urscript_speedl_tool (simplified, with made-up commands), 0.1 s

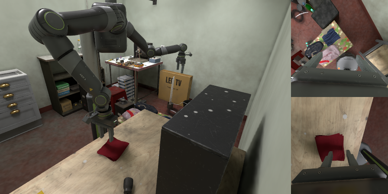R -168 476 549, 0 100 0, -90 0 44, 44. L 336 389 1404, 0 100 0, 12 0 -99, 110. Camera 534, 1 44 90, 100 -3 0

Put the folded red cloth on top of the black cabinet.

right: speedl(in_tool([0.000, 0.000, 0.000, 0.00, 0.00, 0.00]), a=5)
right: rq_move(89)
left: speedl(in_tool([-0.002, -0.005, 0.000, 0.00, 0.00, 0.00]), a=5)
left: rq_move(0)
